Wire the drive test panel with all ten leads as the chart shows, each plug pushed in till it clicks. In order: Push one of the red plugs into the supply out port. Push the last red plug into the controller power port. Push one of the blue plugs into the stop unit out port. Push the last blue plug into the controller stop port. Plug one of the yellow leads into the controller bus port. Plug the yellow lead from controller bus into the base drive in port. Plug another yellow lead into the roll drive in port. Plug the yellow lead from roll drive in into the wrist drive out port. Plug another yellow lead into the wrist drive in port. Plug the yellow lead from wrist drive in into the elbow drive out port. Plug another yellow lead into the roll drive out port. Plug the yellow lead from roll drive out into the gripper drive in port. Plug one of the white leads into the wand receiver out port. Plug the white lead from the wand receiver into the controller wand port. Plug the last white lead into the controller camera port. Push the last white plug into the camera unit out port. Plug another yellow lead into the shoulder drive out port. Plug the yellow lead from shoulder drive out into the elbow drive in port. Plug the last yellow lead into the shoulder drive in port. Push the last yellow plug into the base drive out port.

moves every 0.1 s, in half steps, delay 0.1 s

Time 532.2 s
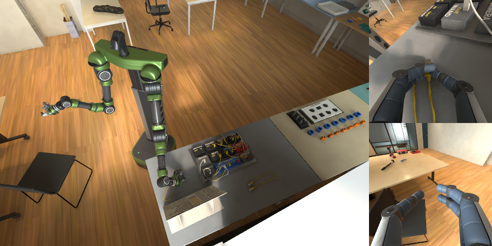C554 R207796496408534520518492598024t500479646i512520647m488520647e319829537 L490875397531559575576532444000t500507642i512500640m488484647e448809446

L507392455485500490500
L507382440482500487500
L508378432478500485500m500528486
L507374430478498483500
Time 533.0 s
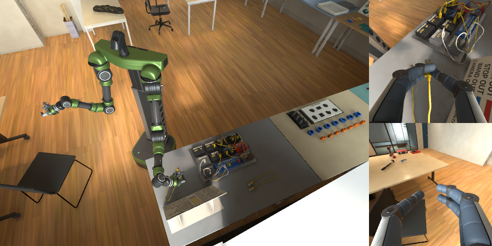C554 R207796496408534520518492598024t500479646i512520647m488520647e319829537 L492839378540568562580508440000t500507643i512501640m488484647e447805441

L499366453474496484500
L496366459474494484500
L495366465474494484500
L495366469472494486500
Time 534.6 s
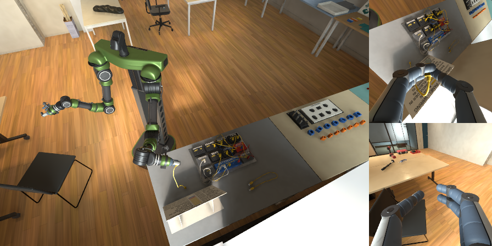C554 R207796496408534520518492598024t500479646i512520647m488520647e319829537 L486759366553581524584456468000t500508643i512501640m488484647e441781423

L482390536470488496500
L482394538470488496500
L482398542470488497500t500484492i500505498m500530484
L483402544470488499500
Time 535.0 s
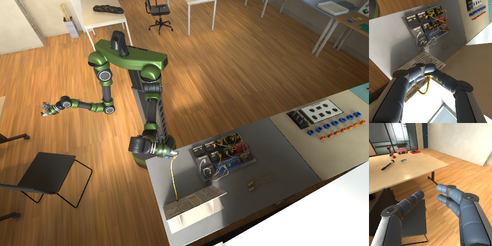C554 R207796496408534520518492598024t500479646i512520647m488520647e319829537 L484742371554583515584449481000t500508643i512501640m488484647e440774419

L485412546472488500500
L487424543476488500500
L489442535482490499500
L492458525488494500500
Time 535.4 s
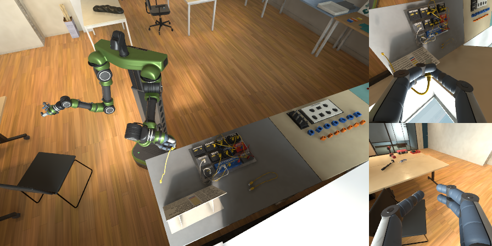C554 R206796496408534520518492598024t500479646i512520647m488520647e319829537 L481729377553585505585447494000t500508643i512502640m488484646e438767417

L496476516
hold
hold
hold
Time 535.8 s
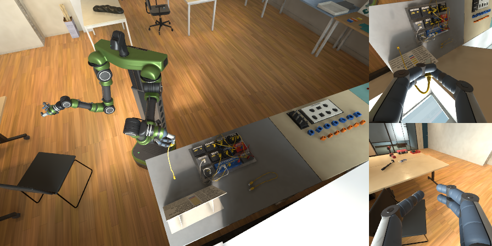C554 R206796496408534520518492598024t500479646i512520647m488520647e319829537 L480725379553585503585447497000t500509643i512502640m488485646e437764416

hold
hold
hold
hold
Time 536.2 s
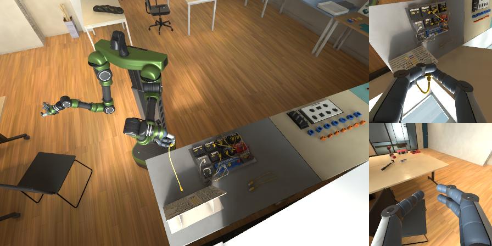C554 R206796496408534520518492598024t500479646i512520647m488520647e319829537 L480725379553585503585447497000t500509644i512502640m488485646e437764416

hold
hold
hold
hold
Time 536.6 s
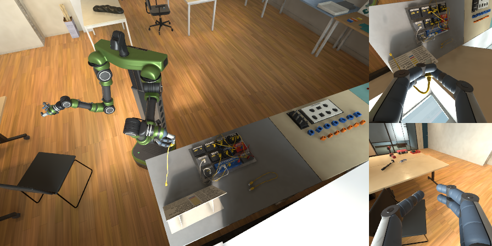C554 R206796496408534520518492598024t500479646i512520647m488520647e319829537 L480725379553585503585447497000t500509644i512502640m488485646e437764416

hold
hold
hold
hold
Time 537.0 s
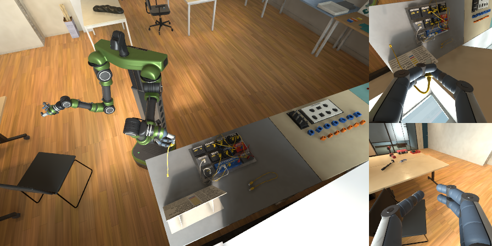C554 R206796496408534520518492598024t500479646i512520647m488520647e319829537 L480725379553585503585447497000t500509644i512503640m488485646e437764416

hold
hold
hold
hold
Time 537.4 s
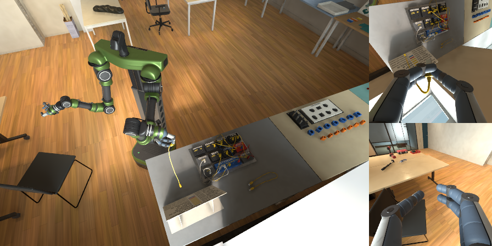C554 R206796496408534520518492598024t500479646i512520647m488520647e319829537 L480725379553585503585447497000t500509644i512503640m488485646e437764416

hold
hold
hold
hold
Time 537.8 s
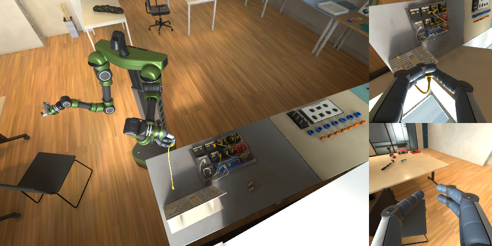C554 R206796496408534520518492598024t500479646i512520647m488520647e319829537 L480725379553585503585447497000t500509644i512503640m488485646e437764416

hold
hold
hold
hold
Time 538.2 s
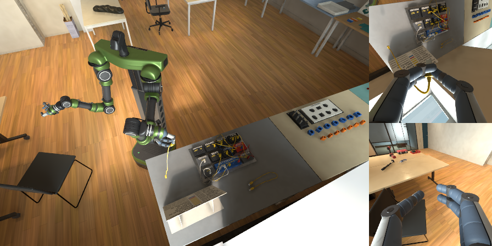C554 R206796496408534520518492598024t500479646i512520647m488520647e319829537 L480725379553585503585447497000t500509644i512503640m488485646e437764416

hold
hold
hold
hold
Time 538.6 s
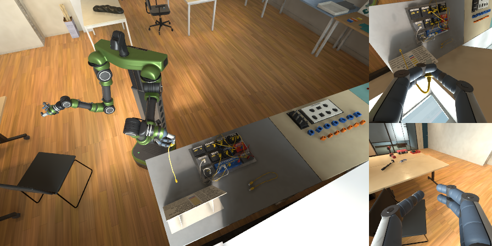C554 R206796496408534520518492598024t500479646i512520647m488520647e319829537 L480725379553585503585447497000t500509644i512503640m488485646e437764416

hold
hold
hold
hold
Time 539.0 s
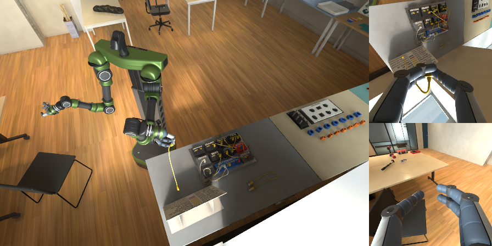C554 R206796496408534520518492598024t500479646i512520647m488520647e319829537 L480725379553585503585447497000t500509644i512503640m488485646e437764416

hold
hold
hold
Li500504498m500530484
